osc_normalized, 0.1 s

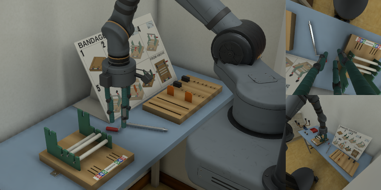R 524 -50 86, 0 1 -100, -88 48 1, 40. Base. Camera -183 723 766, 54 -68 -49, -78 -62 0

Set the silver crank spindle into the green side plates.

[-0.007, -0.119, -0.031, 0.002, 0.001, 0.113, 0.38, 0.000, 0.000, 0.000]
